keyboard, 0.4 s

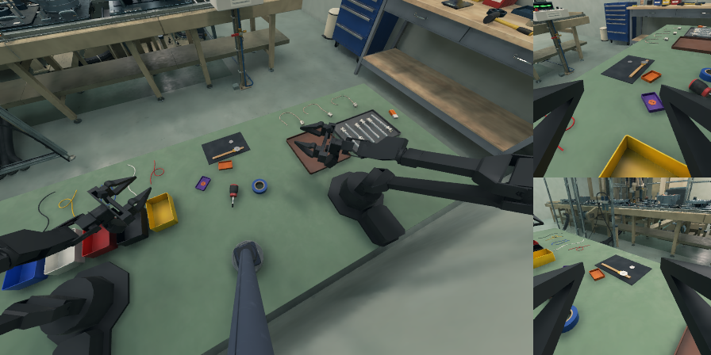R 116 452 441, -92 10 38, 38 -3 93, 66. L -400 501 276, 51 20 84, 84 10 -53, 66. Camera 653, 0 85 52, 100 0 0

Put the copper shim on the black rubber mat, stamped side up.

R> a6 s2 i2 q2 l1 x7 L> f1
